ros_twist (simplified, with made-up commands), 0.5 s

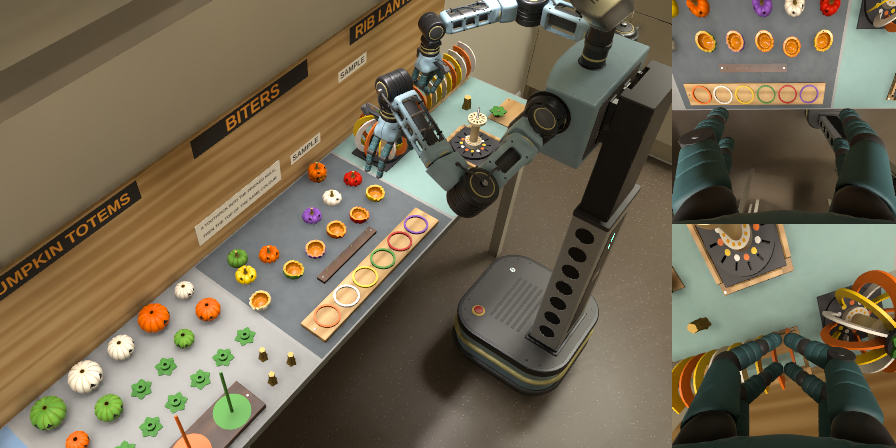R 535 -7 185, -1 0 -100, 28 96 0, 1, tips 19 -10 129, 19 8 129, -19 7 129, -19 -9 129. L 338 458 339, 0 0 -100, 0 -100 0, 112, tips 19 66 131, 19 -66 131, -19 -66 131, -19 66 131. Base. Camera -385 1499 1514, 44 -50 -75, -76 -64 -2

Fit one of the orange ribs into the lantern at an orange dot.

right_twist: {linear: {x: 0.025, y: 0.007, z: -0.015}, angular: {x: 0.00, y: 0.01, z: 0.30}}
right_gripper: {position: 0.009}
right_thumb: {thumb_x: 0.000, thumb_y: -0.002, thumb_z: 0.001}
right_index: {index_x: 0.000, index_y: 0.006, index_z: 0.002}
right_middle: {middle_x: 0.000, middle_y: 0.006, middle_z: 0.002}
right_ring: {ring_x: 0.000, ring_y: -0.004, ring_z: 0.002}
left_twist: {linear: {x: 0.000, y: 0.001, z: 0.000}, angular: {x: 0.00, y: 0.00, z: 0.00}}
left_gripper: {position: 0.112}
left_thumb: {thumb_x: 0.000, thumb_y: 0.000, thumb_z: 0.000}
left_index: {index_x: 0.000, index_y: 0.000, index_z: 0.000}
left_middle: {middle_x: 0.000, middle_y: 0.000, middle_z: 0.000}
left_ring: {ring_x: 0.000, ring_y: 0.000, ring_z: 0.000}
cmd_vel: {linear: {x: 0.000, y: 0.000}, angular: {z: 0.000}}
